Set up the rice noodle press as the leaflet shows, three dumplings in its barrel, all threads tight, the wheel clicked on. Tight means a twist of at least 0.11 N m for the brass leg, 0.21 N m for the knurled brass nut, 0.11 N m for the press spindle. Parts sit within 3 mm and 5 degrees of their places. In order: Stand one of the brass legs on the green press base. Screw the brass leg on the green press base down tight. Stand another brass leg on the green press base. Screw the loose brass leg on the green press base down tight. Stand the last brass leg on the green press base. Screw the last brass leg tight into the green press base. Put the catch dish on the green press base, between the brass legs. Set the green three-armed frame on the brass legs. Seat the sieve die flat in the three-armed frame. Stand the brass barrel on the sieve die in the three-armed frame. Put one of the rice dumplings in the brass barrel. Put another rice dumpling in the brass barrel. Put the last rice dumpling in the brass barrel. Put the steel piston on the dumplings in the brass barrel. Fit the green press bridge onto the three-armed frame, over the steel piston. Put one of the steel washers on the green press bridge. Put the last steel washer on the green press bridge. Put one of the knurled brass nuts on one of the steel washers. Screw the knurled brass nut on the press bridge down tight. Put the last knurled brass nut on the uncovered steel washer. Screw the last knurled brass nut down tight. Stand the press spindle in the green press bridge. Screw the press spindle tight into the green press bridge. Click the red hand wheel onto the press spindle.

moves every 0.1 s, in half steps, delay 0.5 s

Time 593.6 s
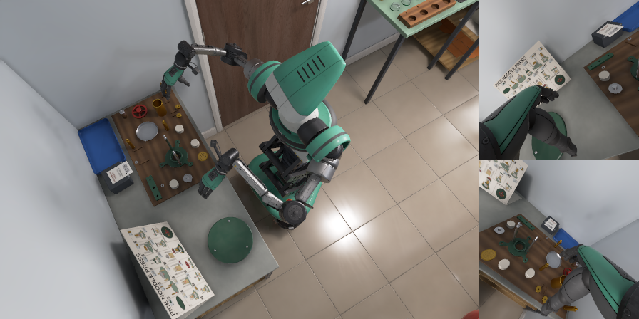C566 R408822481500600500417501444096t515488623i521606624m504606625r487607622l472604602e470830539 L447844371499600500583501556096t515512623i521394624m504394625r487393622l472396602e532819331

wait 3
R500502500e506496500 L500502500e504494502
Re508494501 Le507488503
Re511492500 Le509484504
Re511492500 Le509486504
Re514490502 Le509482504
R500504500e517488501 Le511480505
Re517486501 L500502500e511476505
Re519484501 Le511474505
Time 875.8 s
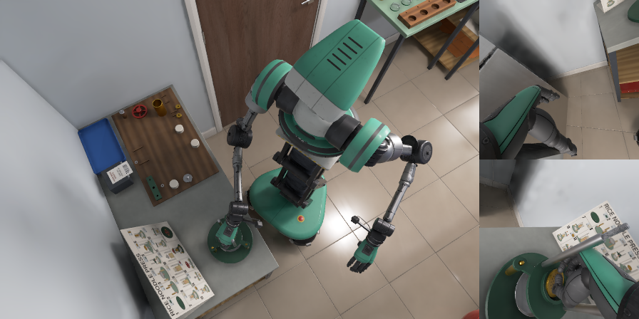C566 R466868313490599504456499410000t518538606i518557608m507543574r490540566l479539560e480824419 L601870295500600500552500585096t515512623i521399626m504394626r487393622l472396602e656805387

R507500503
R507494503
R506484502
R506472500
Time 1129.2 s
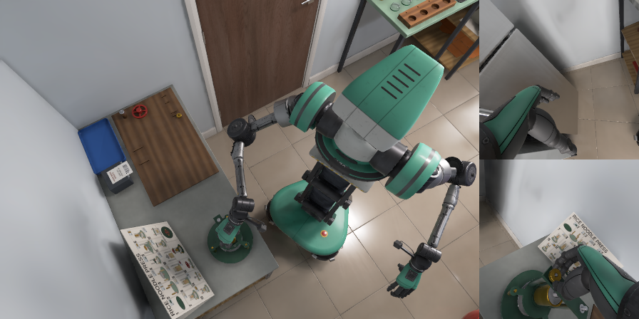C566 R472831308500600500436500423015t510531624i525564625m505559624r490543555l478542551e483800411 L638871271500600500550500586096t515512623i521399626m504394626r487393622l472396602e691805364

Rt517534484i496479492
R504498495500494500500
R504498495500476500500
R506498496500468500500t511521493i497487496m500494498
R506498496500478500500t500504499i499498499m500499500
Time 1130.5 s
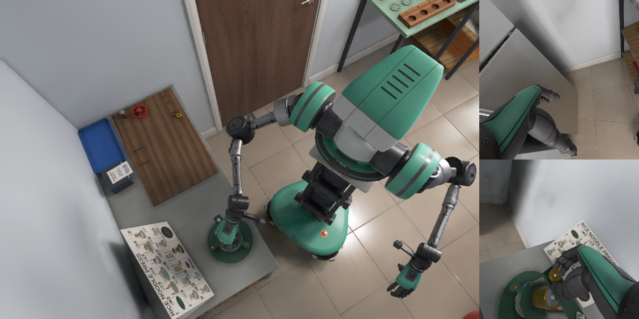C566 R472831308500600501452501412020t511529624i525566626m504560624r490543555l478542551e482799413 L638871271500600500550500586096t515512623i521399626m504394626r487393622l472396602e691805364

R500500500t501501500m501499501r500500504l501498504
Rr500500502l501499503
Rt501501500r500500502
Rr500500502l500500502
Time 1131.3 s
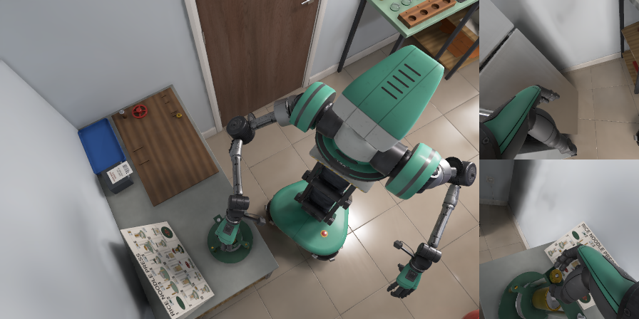C566 R473831308500600500453500412034t515522624i524571625m507571625r490541565l479539559e482799413 L639871271500600500550500586096t515512623i521399626m504394626r487393622l472396602e691805364

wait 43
Re508514497
R501500498e522538490
R503500499e533552483
Re541556480
R503500499e547554476
Re550552473
Re552548468
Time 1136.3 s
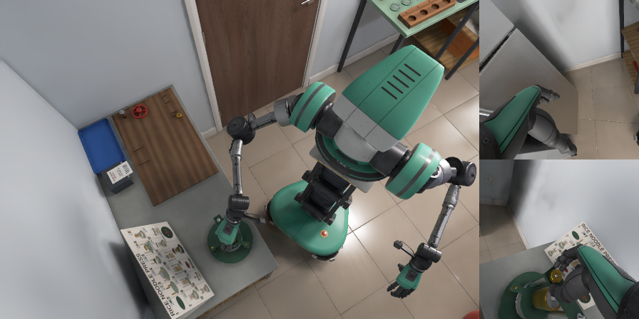C566 R473831307500600500453500412034t515522624i524571625m507571625r490540566l478539559e485803412 L639871271500600500550500586096t515512623i521399626m504394626r487393622l472396602e691805364

Re552542468
hold
Re512508492
R500500500
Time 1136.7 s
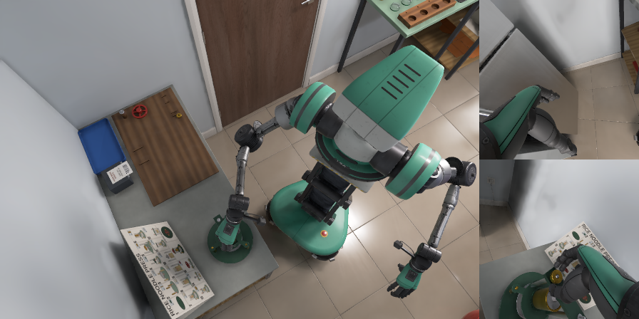C566 R473830307501600500452500412034t515522624i524571625m507571625r490540566l478539559e494814407 L639871271500600500550500586096t515512623i521399626m504394626r487393622l472396602e691805364

hold
hold
hold
R499488502501498503500t500496500i500504500m500504500
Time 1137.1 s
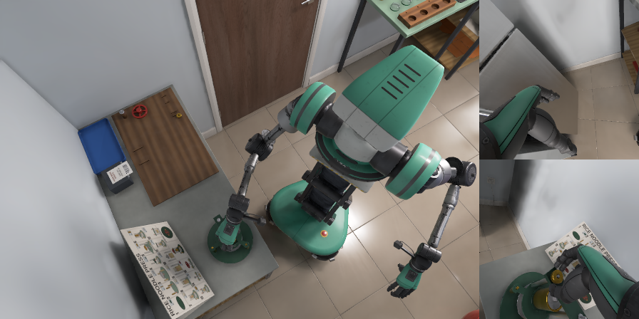C566 R473831308500600500452500412034t515522624i524571625m507571625r490540566l478539559e501820403 L639871271500600500550500586096t515512623i521399626m504394626r487393622l472396602e691805364

R498476506501496503500
R493468517500496500500
R485466531
R477470551500496500500
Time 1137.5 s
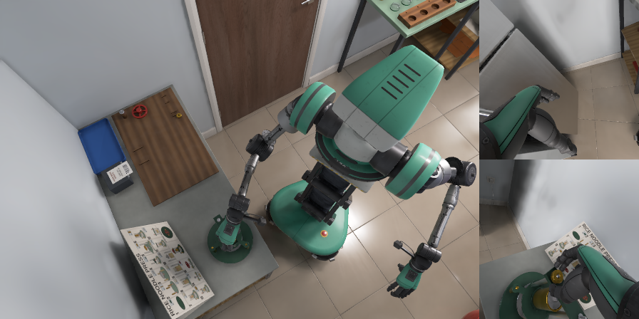C566 R473831308500600500452500412034t515522624i524571625m507571625r490540566l478539559e502820403 L639871271500600500550500586096t515512623i521399626m504394626r487393622l472396602e691805364

R469476569500494500500
R462484586501494498500
R456492595501492498500
R456500596501492498500
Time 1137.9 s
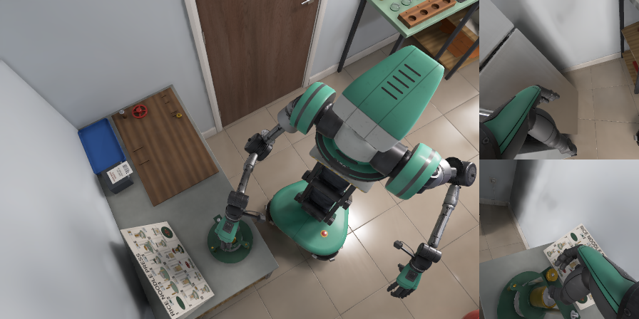C566 R471825311499600500454500411042t515519624i524575625m507575626r490540566l478539559e499819404 L639871271500600500550500586096t515512623i521399626m504394626r487393622l472396602e691805364

R456508596500492500500
R456518595500492500500e514504571
R458530591501494498500
R462544586503494499500
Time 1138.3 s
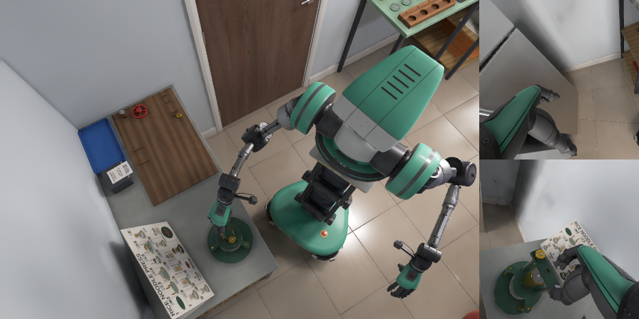C566 R463821329499600500459500409042t515518624i524575625m507575626r490540566l478539559e497818418 L639871271500600500550500586096t515512623i521399626m504394626r487393622l472396602e691805364

R464554582502494501500
R463560580502494501500
R463564580500494500500
R464566581500494500500
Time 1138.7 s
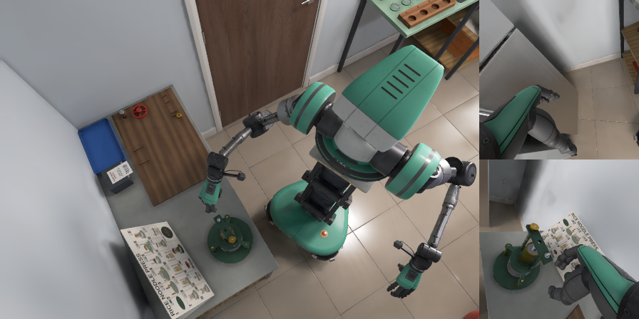C566 R454825349500600499464499407042t515518624i524575625m507575626r490540566l478539559e499819434 L639871271500600500550500586096t515512623i521399626m504394626r487393622l472396602e691805364

R465566579502494501500
R465566579502494501500
R465566579500494500500e518502514
R465566579500494500500e511502509
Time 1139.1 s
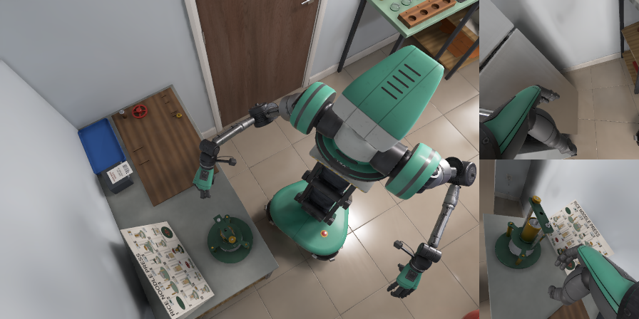C566 R446838367499600500469500405042t515518624i524575625m507575626r490540566l478539559e506820445 L639871271500600500550500586096t515512623i521399626m504394626r487393622l472396602e691805364

R465566579502494501500
R463566578502494501500
R463564580502494501500
R464564581502494501500
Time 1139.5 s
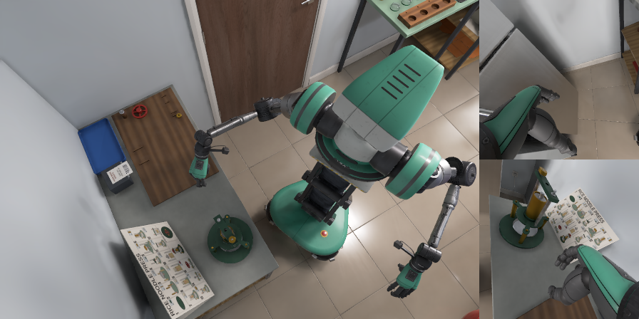C566 R438853384499600500473499404042t515518624i524575625m507575626r490540566l478539559e511821451 L639871271500600500550500586096t515512623i521399626m504394626r487393622l472396602e691805364

R465562579502496501500
R469556569502496501500
R475548561502496501500
R481536546502496501500
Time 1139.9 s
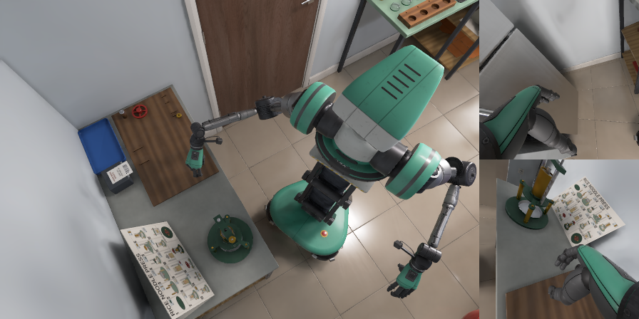C566 R430867401500600500478500402042t515518624i524575625m507575626r490540566l478539559e510820452 L639871271500600500550500586096t515512623i521399626m504394626r487393622l472396602e691805364

R487524531
R494512515
R498504506
hold
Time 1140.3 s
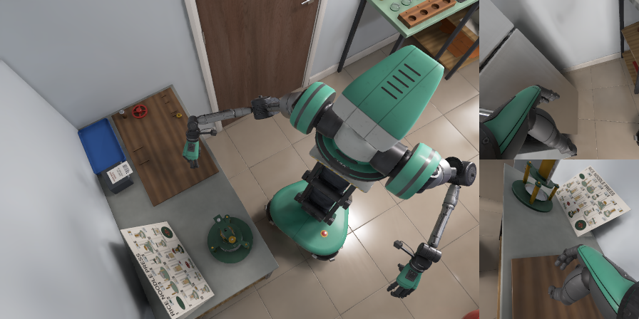C566 R423880417500600500482500402042t515518624i524575625m507575626r490540566l478539559e505817450 L639871271500600500550500586096t515512623i521399626m504394626r487393622l472396602e691805364

hold
hold
B503496496
B509487486
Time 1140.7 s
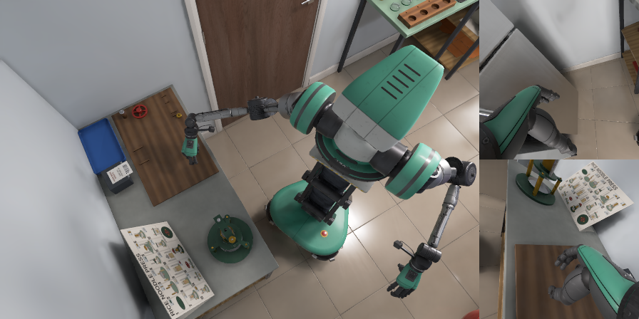C566 R421883421499600500483500402042t515518624i524575625m507575626r490540566l478539559e502815449 L639871271500600500550500586096t515512623i521399626m504394626r487393622l472396602e691805364

B516477473
B522467462
B528458454
B531451448
B533449444
B532449444
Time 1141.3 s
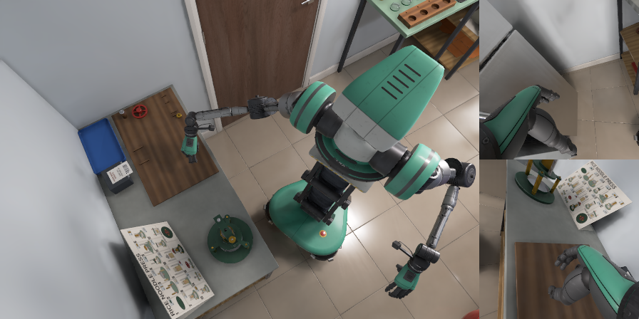C566 R419882426499600500480500402042t515518624i524575625m507575626r490540566l478539559e498815453 L632871270499600500553500585096t515512623i521399626m504394626r487393622l472396602e684805360

B530453448
B527459454
B522467463
B516477475
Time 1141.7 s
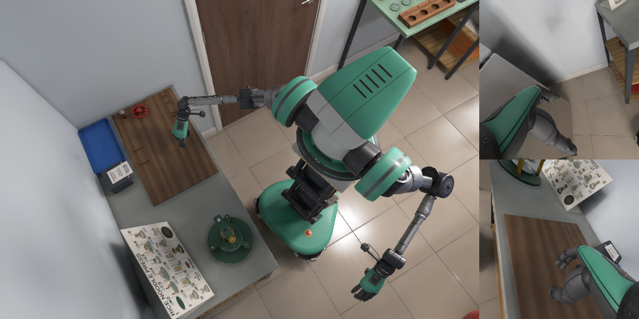C566 R403884454499600500466500406042t515518624i524575625m507575626r490540566l478539559e486815470 L591871269500600500564500576096t515512623i521399626m504394626r487393622l472396602e655805350

B508489487
hold
hold
hold
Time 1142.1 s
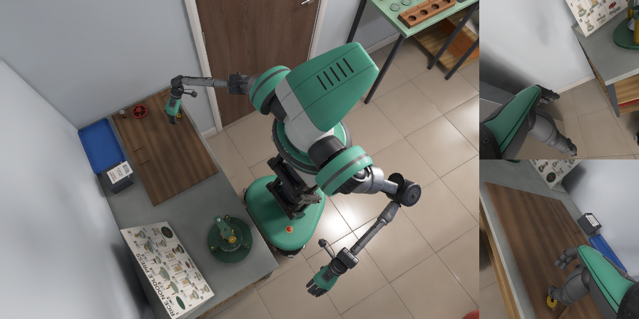C566 R392884485500600500452500412042t515518624i524575625m507575626r490540566l478539559e477815487 L550870274500600500575500566096t515512623i521399626m504394626r487393622l472396602e628805345

hold
hold
hold
hold
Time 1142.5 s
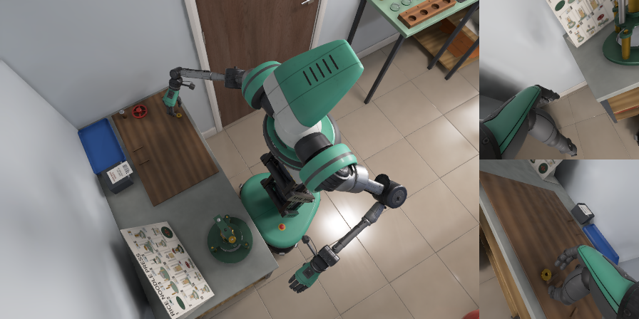C566 R391884493500600500449500414042t515518624i524575625m507575626r490540566l478539559e476815490 L541871276500600500577500563096t515512623i521399626m504394626r487393622l472396602e624805344

hold
hold
hold
hold
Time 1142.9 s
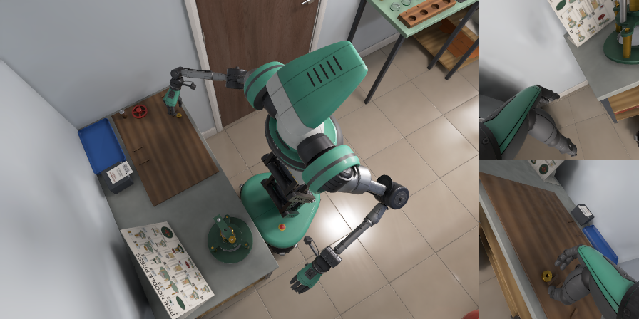C566 R390884492500600500449500414042t515518624i524575625m507575626r490540566l478539559e476815490 L541871276500600500577500563096t515512623i521399626m504394626r487393622l472396602e624805344

hold
hold
R502506496
R502510494
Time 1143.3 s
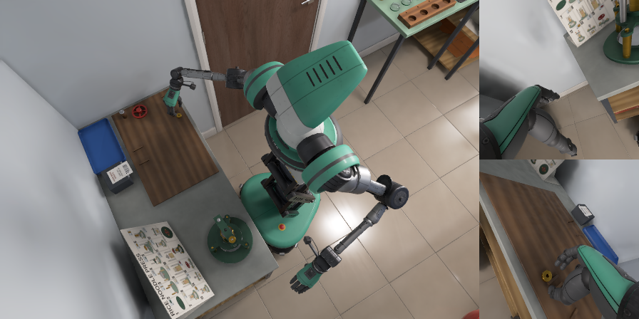C566 R391883492499600500449500414042t515518624i524575625m507575626r490540566l478539559e476815490 L542871275500600500577500563096t515512623i521399626m504394626r487393622l472396602e624805344

R500514494
R499514493
R499514491
R500512494499498497500
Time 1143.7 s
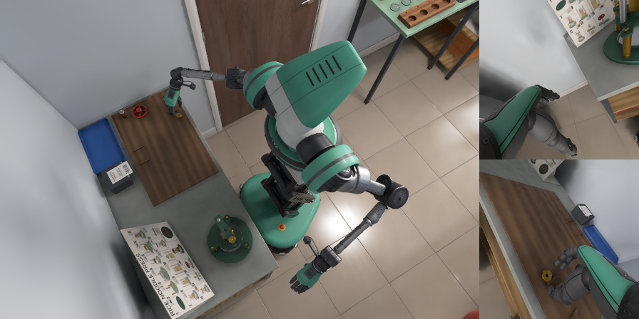C566 R391884492499600500449500414042t515518624i524575625m507575626r490540566l478539559e476815490 L542871276500600500577500563096t515512623i521399626m504394626r487393622l472396602e624805344

R502508496
R501502498500500500500
hold
hold
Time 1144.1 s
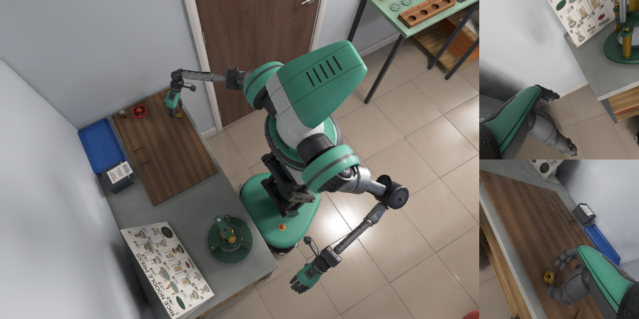C566 R391887491499600500449500414042t515518624i524575625m507575626r490540566l478539559e476816488 L542871276500600500577500563096t515512623i521399626m504394626r487393622l472396602e624805344

hold
hold
hold
hold
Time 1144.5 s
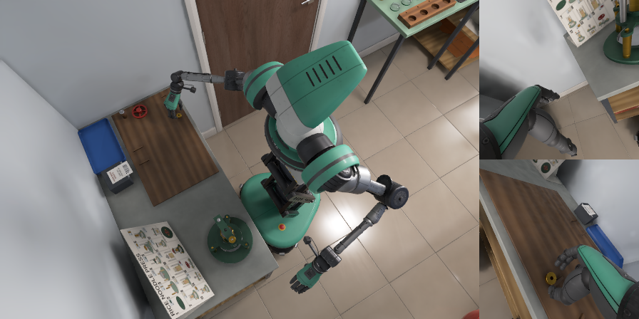C566 R391888490500600500450500414042t515518624i524575625m507575626r490540566l478539559e475816488 L542871276500600500577500563096t515512623i521399626m504394626r487393622l472396602e624805344

hold
R497498501
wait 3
R500508500
R500514500
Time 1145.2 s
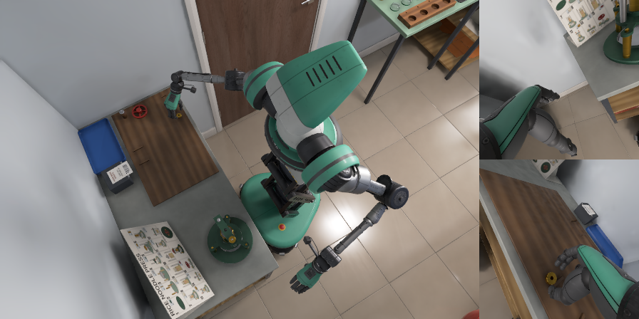C566 R391888490500600500450500414042t515518624i524575625m507575626r490540566l478539559e475816488 L542871276500600500577500563096t515512623i521399626m504394626r487393622l472396602e624805344

R500522500
R500526500t500504500i500497500m500497500
R500524500i500499500m500498500
R497516501t501509499i500496500m500496499r500500498l501500499
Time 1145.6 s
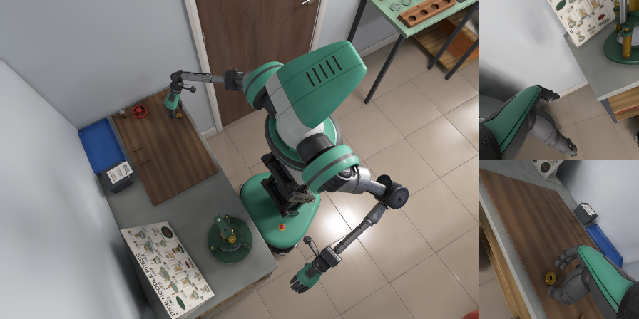C566 R391889490500600500450500414042t515518624i524575625m507575626r490540566l478539559e474816488 L542871276500600500577500563096t515512623i521399626m504394626r487393622l472396602e624805344

R499508502t500501500i500499500m500499500r501500500l501500500
Rt500505499i500496499m500496499r500500499l500500499
Rt500497500i500499500m500500501r500500501l500500501
Rt500500501i500498500m500498500
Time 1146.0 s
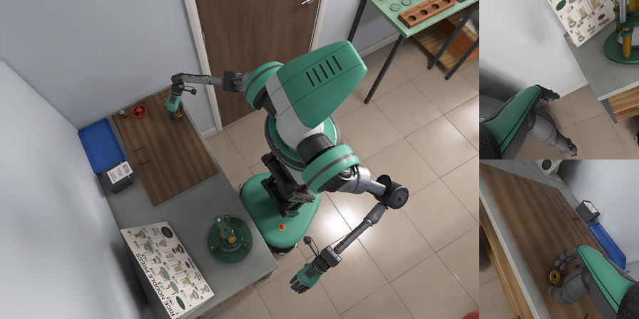C566 R391894490500600500450500414037t515521624i524573625m507573625r490540566l478539559e471815485 L542871276500600500577500563096t515512623i521399626m504394626r487393622l472396602e624805344

Rt500502501i500497501m500496501
Ri500496501m500495500
Rt500505500i500495500m500495500
Rt500505500i500493500m500494500
